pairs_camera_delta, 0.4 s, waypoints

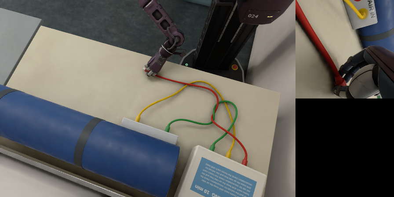R 12 -127 970, -45 22 87, -39 83 -41, 11, tips 12 27 105, 20 50 105, 5 51 105, -8 34 51, -18 34 47. Base. Camera 898, -5 -31 -95

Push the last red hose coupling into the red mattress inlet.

position x=-4 y=+2 z=-15 rotation rx=+2.3 ry=-0.3 rz=-2.7 grip=-11 thumb thumb_x=+3 thumb_y=+17 thumb_z=-6 index index_x=-2 index_y=-9 index_z=-3 middle middle_x=+0 middle_y=-8 middle_z=-3 ring ring_x=+0 ring_y=+0 ring_z=-2 little little_x=+0 little_y=+0 little_z=-2
